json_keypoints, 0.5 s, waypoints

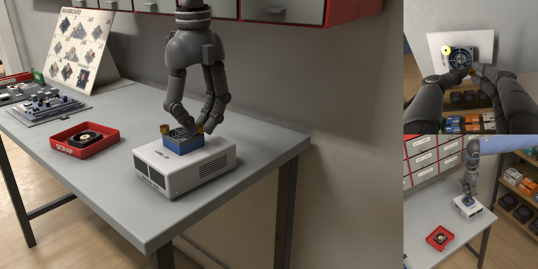R 653 -595 875, 1 0 -100, 83 -56 1, 7, tips 0 -17 178, 15 13 180, -15 11 179. Base. Camera 96 -845 1140, 83 36 -43, 38 -92 -5
{"arm": {"points": [652.3, -595.4, 994.7, 642.3, -587.5, 874.7, 664.5, -602.3, 874.8], "thumb": [0.0, -17.0, 177.6], "index": [15.2, 13.2, 179.6], "middle": [-15.2, 11.2, 178.7]}, "base": [0.0, 0.0, 0.000]}

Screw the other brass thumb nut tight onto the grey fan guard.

{"arm": {"points": [651.8, -596.0, 995.1, 629.8, -594.0, 874.9, 676.2, -598.3, 875.3], "thumb": [0.0, -25.1, 176.7], "index": [15.2, 23.7, 178.6], "middle": [-15.2, 25.4, 178.6]}}
